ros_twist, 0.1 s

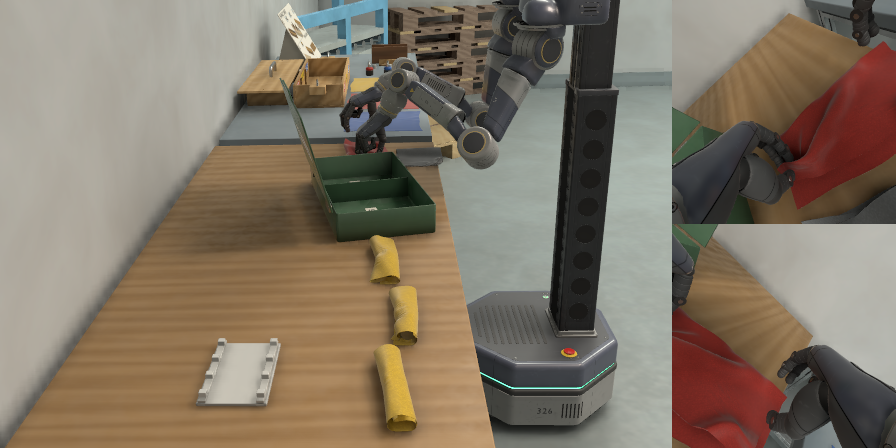R 565 -101 893, 23 6 -97, 93 27 24, 45, tips 15 17 125, 24 77 125, 6 77 125, -10 40 66, -22 39 60. L 510 109 866, -12 0 -99, -99 -2 12, 7, tips 16 -38 122, 24 -61 124, 6 -60 124, -10 -41 61, -22 -40 55. Base. Camera 478 2236 1542, 6 -92 -38, -100 -5 -4

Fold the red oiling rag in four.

right_twist: {linear: {x: 0.000, y: 0.000, z: 0.000}, angular: {x: 0.00, y: 0.00, z: 0.00}}
right_gripper: {position: 0.045}
right_thumb: {thumb_x: 0.000, thumb_y: 0.000, thumb_z: 0.000}
right_index: {index_x: 0.000, index_y: 0.000, index_z: 0.000}
right_middle: {middle_x: 0.000, middle_y: 0.000, middle_z: 0.000}
right_ring: {ring_x: 0.000, ring_y: 0.000, ring_z: 0.000}
right_little: {little_x: 0.000, little_y: 0.000, little_z: 0.000}
left_twist: {linear: {x: -0.004, y: -0.008, z: 0.013}, angular: {x: -0.01, y: -0.24, z: -0.03}}
left_gripper: {position: 0.035}
left_thumb: {thumb_x: 0.000, thumb_y: 0.000, thumb_z: 0.000}
left_index: {index_x: 0.000, index_y: 0.000, index_z: 0.000}
left_middle: {middle_x: 0.002, middle_y: 0.011, middle_z: -0.001}
left_ring: {ring_x: 0.000, ring_y: 0.000, ring_z: 0.000}
left_little: {little_x: 0.000, little_y: 0.000, little_z: 0.000}
cmd_vel: {linear: {x: 0.000, y: 0.000}, angular: {z: 0.00}}
